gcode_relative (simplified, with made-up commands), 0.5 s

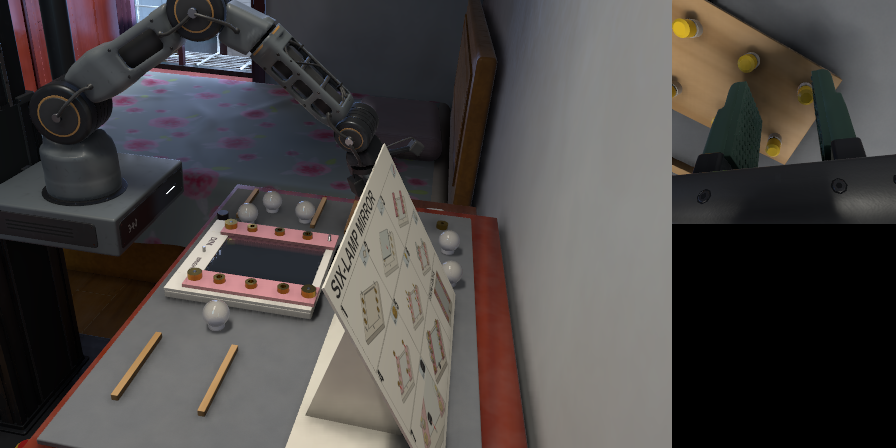R 643 118 71, 31 25 -92, 62 -78 0, 37. Base. Camera 716 -966 599, -13 87 -47, 98 18 6

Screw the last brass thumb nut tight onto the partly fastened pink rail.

G91 G1 X92.2 Y38.2 Z-5.3 A4.9 B-6.3 C-9.5 S37.3
